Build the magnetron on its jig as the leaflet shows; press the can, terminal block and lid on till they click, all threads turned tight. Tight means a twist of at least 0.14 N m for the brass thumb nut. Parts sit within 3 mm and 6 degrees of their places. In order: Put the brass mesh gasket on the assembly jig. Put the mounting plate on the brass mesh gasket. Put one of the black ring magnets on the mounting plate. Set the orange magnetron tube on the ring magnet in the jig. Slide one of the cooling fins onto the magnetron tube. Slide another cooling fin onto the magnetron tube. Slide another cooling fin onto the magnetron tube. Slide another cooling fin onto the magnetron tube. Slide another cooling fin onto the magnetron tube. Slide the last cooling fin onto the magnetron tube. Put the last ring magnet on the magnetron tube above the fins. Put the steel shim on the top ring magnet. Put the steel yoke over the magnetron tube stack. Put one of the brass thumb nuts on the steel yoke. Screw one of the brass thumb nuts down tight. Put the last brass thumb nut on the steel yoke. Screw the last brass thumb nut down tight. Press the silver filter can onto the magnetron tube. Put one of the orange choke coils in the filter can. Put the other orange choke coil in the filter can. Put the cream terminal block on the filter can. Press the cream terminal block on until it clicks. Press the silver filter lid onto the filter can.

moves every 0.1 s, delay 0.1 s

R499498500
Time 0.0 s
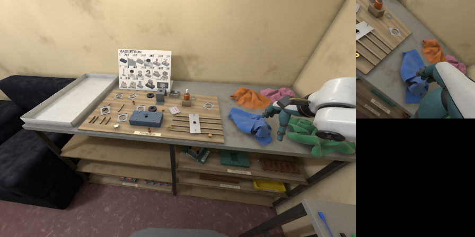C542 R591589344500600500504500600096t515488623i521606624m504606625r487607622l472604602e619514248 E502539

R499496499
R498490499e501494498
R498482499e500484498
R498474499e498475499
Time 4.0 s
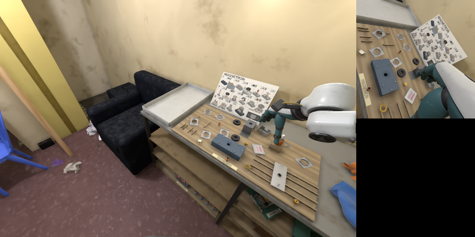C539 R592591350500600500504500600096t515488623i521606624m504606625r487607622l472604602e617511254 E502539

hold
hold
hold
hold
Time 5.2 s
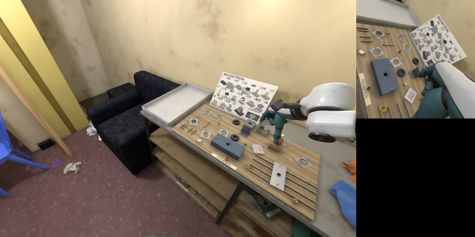C539 R591591350500600500504500600072t515488623i515605624m506544578r489539571l478539564e616510255 E502539

Rr501501495l501500496
hold
Rr500500498
Rr500500499
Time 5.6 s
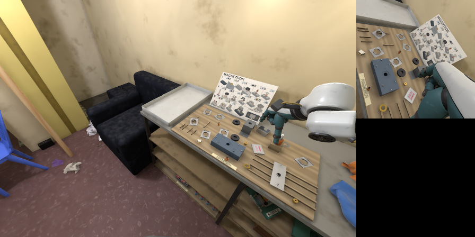C539 R591591350500600500504500600072t515488623i515605624m506544574r490540567l479539560e616510255 E502539

R500498500
R502498500501500500500
R505497500502501499500
R508497500502501499500
R510496500502501498500
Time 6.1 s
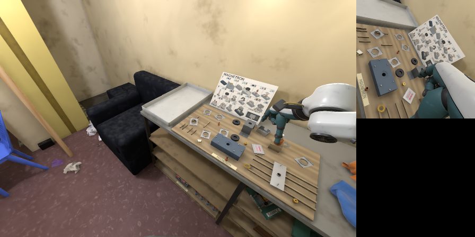C539 R594590350501600502504498600072t515488623i515605624m506544574r490540566l479539560e618513253 E502539

R512496501503501498500
R514496501504501498500
R516497501504502498500
R518498500504502498500
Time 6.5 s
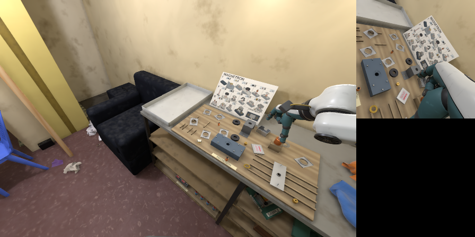C539 R600589351503600506506493600072t515488623i515605624m506544574r490540566l479539560e623521249 E502539

R519499500504502497500
R520500499504502497500
R520501499504503497500
R519503499503504498500
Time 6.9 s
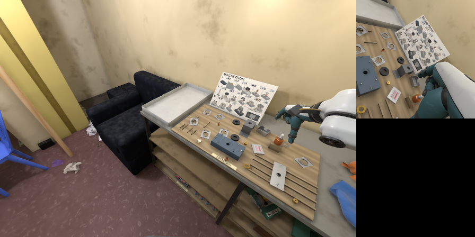C539 R608590351507599512509488599072t515488623i515605624m506544574r490540566l479539560e628536244 E502539

R518505500503504498500
R516507500503504498500
R515510500502504498500
R513512499501504498500e498556498
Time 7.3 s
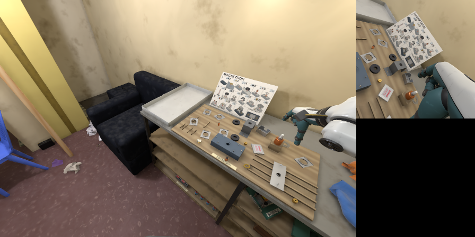C539 R616593350510598515514484598072t515488623i515605624m506544574r490540566l479539560e630554241 E502539

R510514500501504499500e494558502
R505515501500503500500e490559504
R502517502499503500500
R499517502499503500500
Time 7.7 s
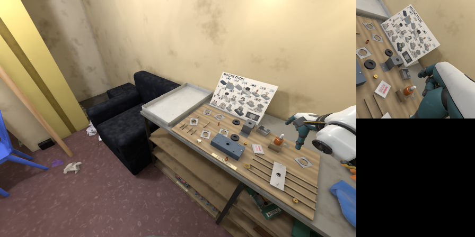C539 R619599350511598515518484597072t515488623i515605624m506544574r490540566l479539560e626578243 E502539

R495518503498502501500
R492518503497502501500
R488518504497501502500
R485517504497501502500
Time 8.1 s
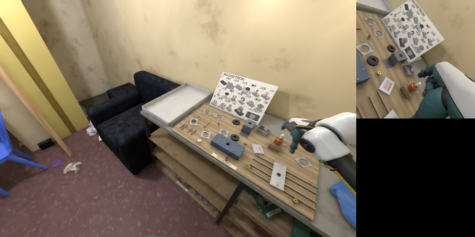C539 R617607351509599511521487597072t515488623i515605624m506544574r490540566l479539560e617595249 E502539

R483515504497500502500
R481513505496499503500
R480512505496499503500
R479511505496499502500
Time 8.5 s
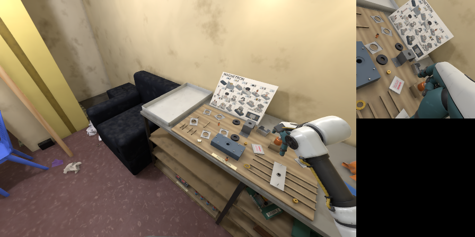C539 R610613353505600507521493598072t515488623i515605624m506544574r490540566l479539560e607607257 E502539

R479509504497499502500
R480506504497498502500
R482505503497498502500
R484504502498498502500
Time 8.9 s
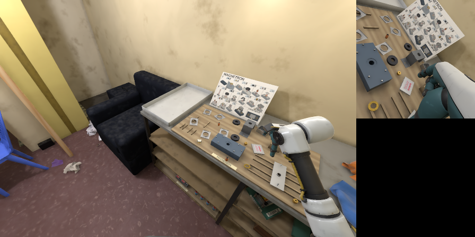C539 R603617354502600502519498598072t515488623i515605624m506544574r490540566l479539560e597614263 E502539

R486503501498499501500
R489501501499499501500
R491500501499499501500
hold
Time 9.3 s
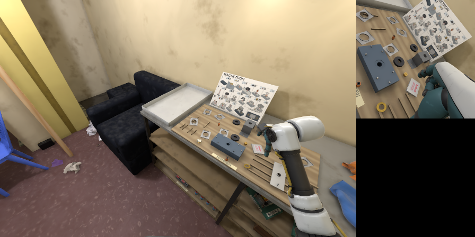C539 R598618355500600500517500598072t515488623i515605624m506544574r490540566l479539560e592616266 E502539

hold
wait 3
R498497499
hold
R498497499
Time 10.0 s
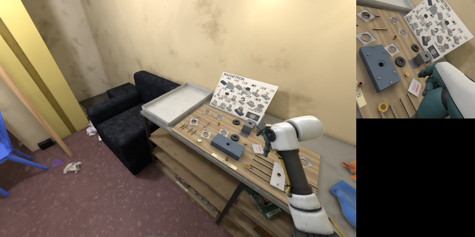C539 R598618355500600500517500599072t515488623i515605624m506544574r490540566l479539560e592616266 E502539

hold
R498498500
hold
hold
hold
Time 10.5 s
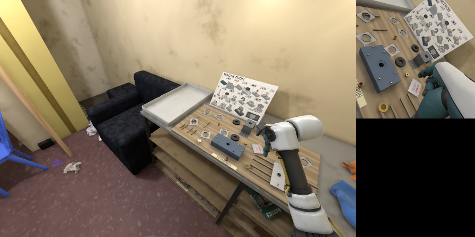C539 R598618355500600500517500599072t515488623i515605624m506544574r490540566l479539560e592617267 E502539

R499500499t500501501i500498501
R499509500498502498500t500512501i500483499
R498521500495504497500
R497535501492507495500t500514501i500486496
R497544501490508494500i501487483
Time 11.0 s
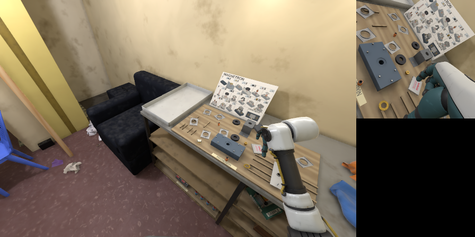C539 R598624355502600496521504598053t515498626i515589623m506544574r490540566l479539560e584620268 E502539

R497551502489509494500t500504498i501489485
R498552502489510494500t500505494i500494490
R499551501489510494500t500510486i500498497
R499547500489509495500t500511483i500499499
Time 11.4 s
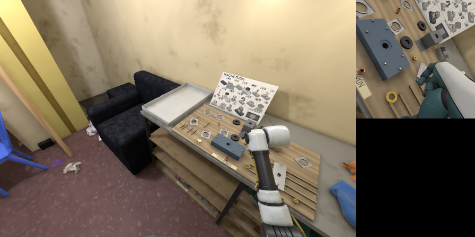C539 R598644355508598480534516593039t516507622i516577609m506544574r490540566l479539560e570625271 E502539

R499539500491507496500t500508490i500501500
R498532501493505497500t500507500i501492497m500500499r500500498l500500499
R499523500496503498500t500499500i500500499m500499500r499500500l500501500
R499516500t500504497i501495498m500500499r500500499l500500499
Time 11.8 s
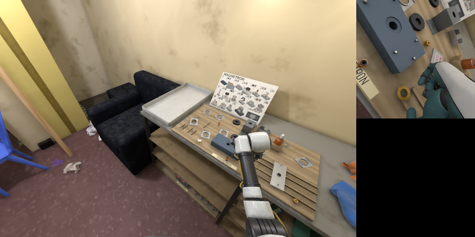C539 R598660355510594467543526587026t516518611i517573607m506544574r490540565l479539559e564625274 E502539

R499508499500501499500t501511493i501492497m500500497r500500498l500501498
Rt500498501i500500501m500500501r500500501l501500500
Rt500496499i499505502r500500501l500500501
Rt500493500m500500502
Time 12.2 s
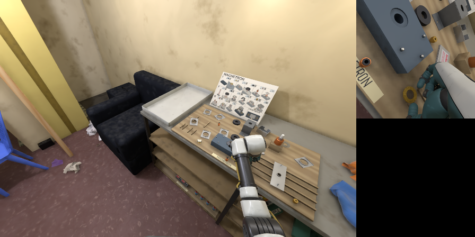C539 R598663355511594466544526586020t516522608i517570606m506543573r490540565l479539558e563625274 E502539

hold
hold
Ri500501500
R500501499
R501507499
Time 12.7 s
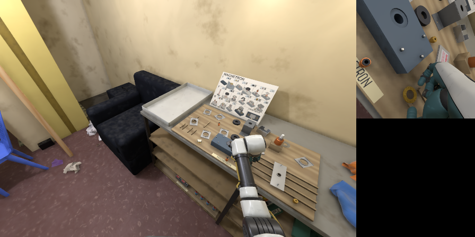C539 R598663355511594467544526586028t516517607i516576608m506544574r490540566l478539559e563625274 E502539

R501511499501499500500
R500511499
R500506500
R499502499
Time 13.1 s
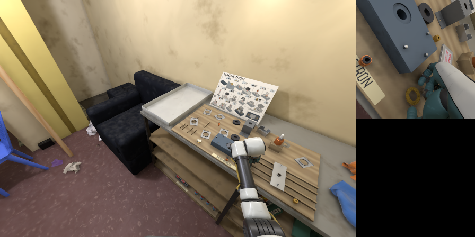C539 R598668355511594468543525587028t516517607i516576607m506544574r490540566l478539559e563626273 E502539

hold
hold
Rt501505500i501496501
hold
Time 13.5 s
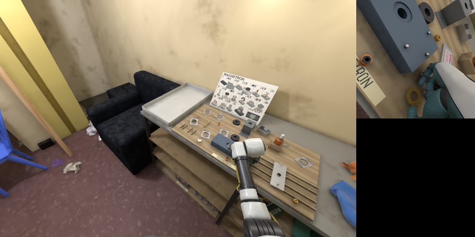C539 R599668356511594468543524587027t516518607i516576607m506544574r490540566l478539559e563626273 E502539

Ri501495501
Rt500502500i500495500
Rt500501500i500495500
Rt500499500i501495500
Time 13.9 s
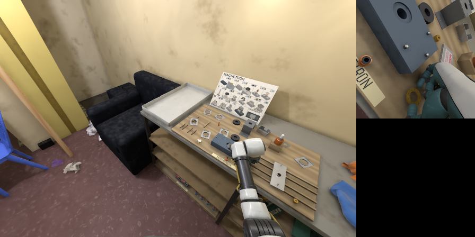C539 R598668355511594468543524587019t517523607i517570608m506544574r490540566l478539559e563626273 E502539

Rt500496500i501495500
Rt499496500i500495500
Ri500495500
Ri500495500
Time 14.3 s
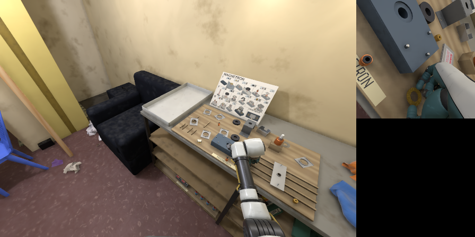C539 R598668355511594468543525587020t516519607i517565608m506543574r490540566l478539559e563626273 E502539

R499499499i501495500
Ri500495500
Ri500495500
Ri500495500
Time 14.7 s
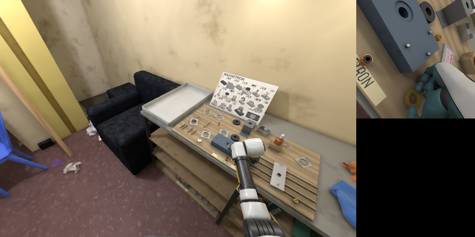C539 R598668355511594468543525587019t516518607i518560608m506543574r490540566l478539559e563626273 E502539

Rt500503499i500499499
Rt501506499i501497498m500500497r500500497l501500498
R499498499
R499496499t501504499m500500497r500500497l501500497
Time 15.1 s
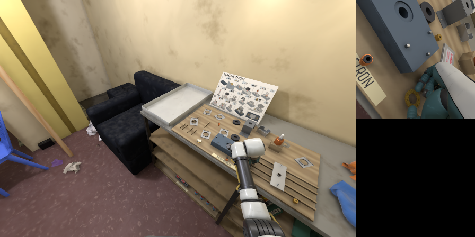C539 R598668355511594467543525587017t516520607i518562608m506544572r490540564l479539558e563626273 E502539

R499492500t500502498m500500497r500500497l501500497
R500486500m500500497r500500497
R498477502
R495468506502499501500m500500497r500500497l500500498
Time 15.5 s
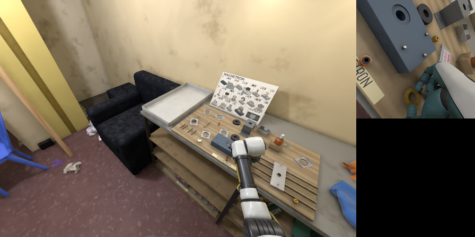C539 R598664355511594467543525587017t517521607i518562609m506544569r490540561l479539555e564625274 E502539

R489466517505497502500
R481473530509494503500
R475481541512492504500m500501498r499501499l500501499
R473486544514492505500
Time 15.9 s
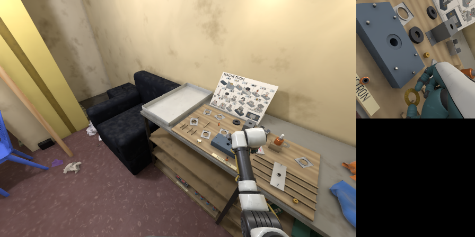C539 R592653367509597478536517592017t517521607i518562609m506544566r490540559l479540553e561622280 E502539

R474488543514492506500
R475489541513492506500t499502499i501494497m500500499r500502499l500501499
R479495535511493505500
R484506526508495504500
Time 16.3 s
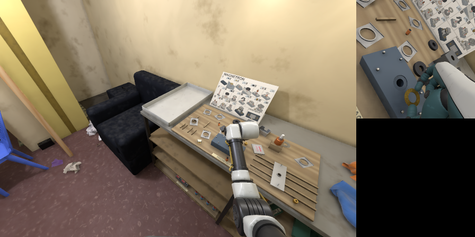C539 R583650384503600496525503597018t517521607i518562609m506544564r490542558l478541552e557618287 E502539

R490515515506497503500
R495516506
R498511500
R499504499
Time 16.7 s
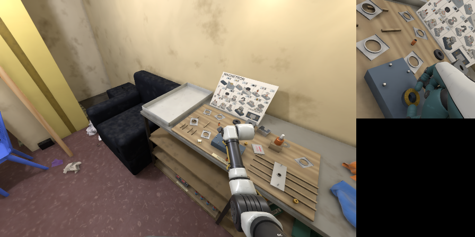C539 R580656388500600501523499597018t517521607i518562609m506544564r490542557l478541552e556618287 E502539

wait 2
R499498499
hold
R500499500
R501499500501500499500
R502498501502500499500
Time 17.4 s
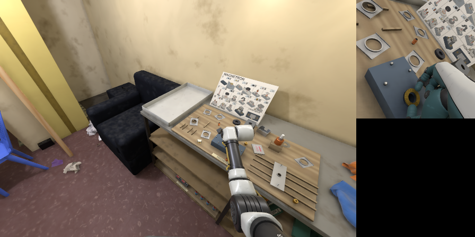C539 R580657389500600501523499597018t517521607i518562609m506544564r490542557l478541552e556618287 E502539

R502499500
R501500500501500500500
R499503499
R499504499
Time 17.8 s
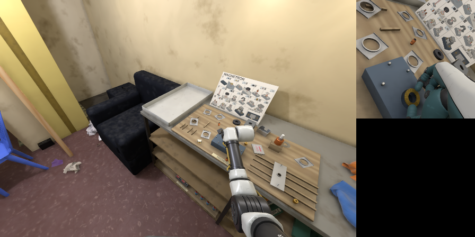C539 R581657389501600503523497597018t517521607i518562609m506544564r490542557l478541552e557618287 E502539

R499505499
R499503499
hold
hold
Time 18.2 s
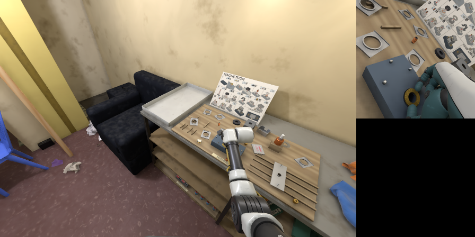C539 R581659389501600503523497597018t517521607i518562609m506544564r490542557l478541552e557618287 E502539

Rt499501499i500496497
Rt500501500i500498499
Rt500499500i500501500
Rt499497500i500503500
Rt499494500i500506500
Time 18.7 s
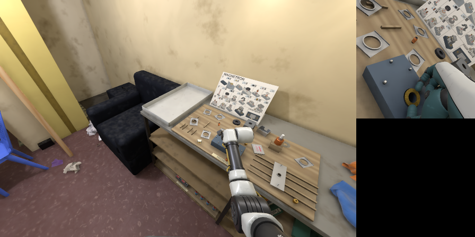C539 R581659389501600503523497597018t517520607i518562608m506544564r490542557l478541552e557618287 E502539

R499498499t498490505i498514500m500499504r500498503l500499503
Rt498491505m500499507r500497504
Rt499492505i499507499m500499507r500499506
Rt499493504m500500506l500500502
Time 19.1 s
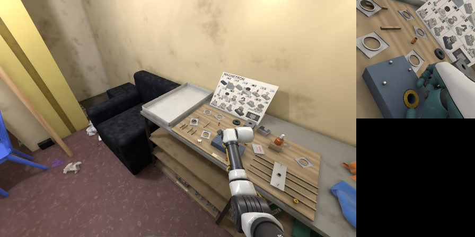C539 R581659390501600503523497597031t515514610i516576608m506543569r490540561l478540555e557618287 E502539

R499500498t500493503r500501503
R499498497r500500502l500500502
R499493497t500494502r500500502
R501489496500499500500l500500502
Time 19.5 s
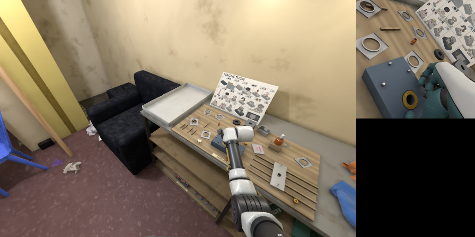C539 R581658389501600503523497597035t514509613i517576608m506543574r490541565l478540557e557618287 E502539

R507487493501495500500t501502498r500500501
R512489488500491500500t502509494
R515494485500490500500t502511493m500500501l501500501
R514497486500491500500l501499501
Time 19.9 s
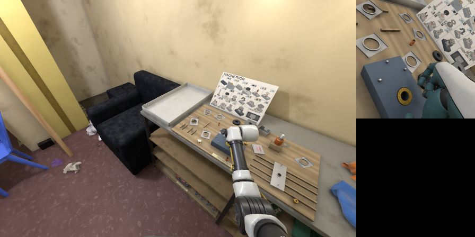C539 R584654386501600503515497599032t516512610i517576608m506543574r490540566l478540558e562619284 E502539

R511499489500492500500
R507499492500494500500
R503498495
hold
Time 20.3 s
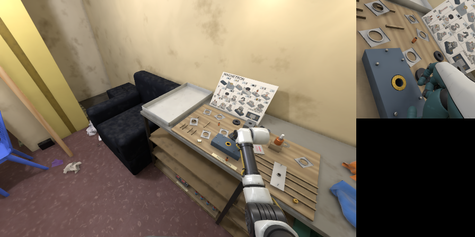C539 R588654383500600503505497600026t516518606i517576608m506543575r490540566l479539559e567620281 E502539

hold
hold
R506499494500496500500t500504500i500495500
R513500487500491500500
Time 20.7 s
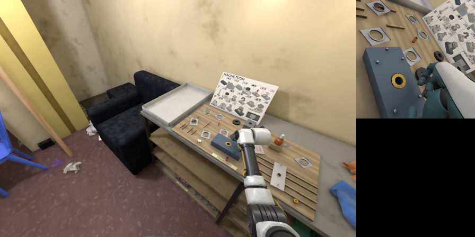C539 R589654382500600503504497600026t516519606i517575608m506543575r490540566l479539559e568620281 E502539

R522500479499486500500i500495500
R526499475499483500500t501502500i501495500
R530499473500481500500t501502500
R530500472500480500500t500499500i500499500
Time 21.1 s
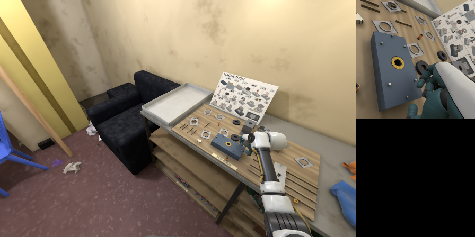C539 R599655373500600502482498598018t517523606i517568608m506543575r490540566l479539559e582619273 E502539

R531500472499479500500t500501499i500497499m500500499r500500499
R530500472499479500500t500503500i500499500m500500499r500500501
R531500472500480500500t500504500m500501500
R530500471500480500500t500500501m500500501r500500501
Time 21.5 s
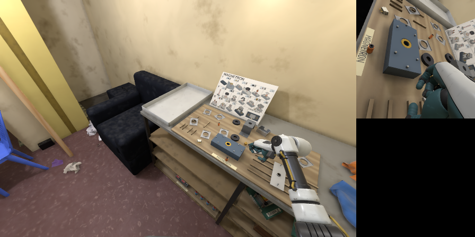C539 R612656362500600501455499589015t517525606i517567607m506543574r490540566l479539559e596613267 E502539

R530500472499480500500t500502499i500497499m500500499r500500498l500500499
R530500472499480500500t501502500i500500501m500499500r500500499l500500501
R529500473499481500500t500502499i500498499m500500499l501500500
R527500474500482500500t500501501i500501501m500500501r500500501l500500501
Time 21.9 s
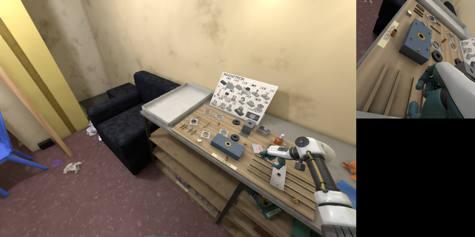C539 R624657351500600500432500574013t517527606i517566608m506543574r490540565l479539559e605605265 E502539

R523500478500484500500i500501500
R519501482500487500500
R512505488499491500500
R506508493499495500500
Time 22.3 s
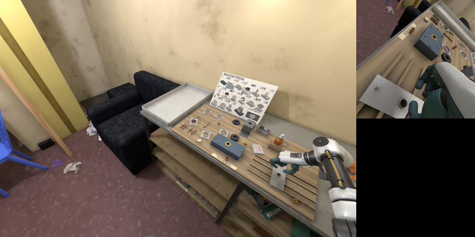C539 R632658344500600500420499560013t517527607i517567608m506543574r490540566l478539560e608600268 E502539

R500507497
R499502498500500499500
hold
hold
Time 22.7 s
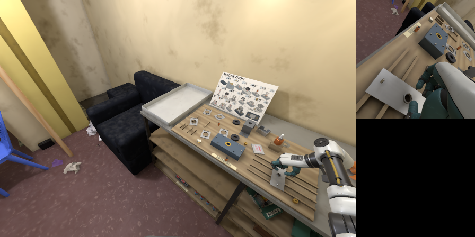C539 R633661343500600500419500559013t517527607i517567608m506543574r490540566l478539560e607600269 E502539

hold
hold
R498506498
R498514498500499500500
R497516498
